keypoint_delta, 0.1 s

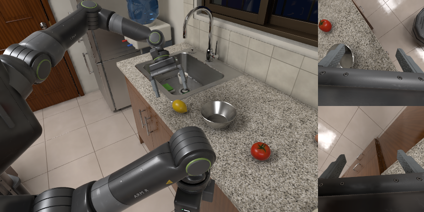R 28 492 233, 0 100 0, 30 0 95, 110. L 2 455 682, 21 79 -58, -92 35 15, 110. Camera 1556, -6 61 79, 99 10 0

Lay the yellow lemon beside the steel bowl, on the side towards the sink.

R500501499 L494554563537466438537506562
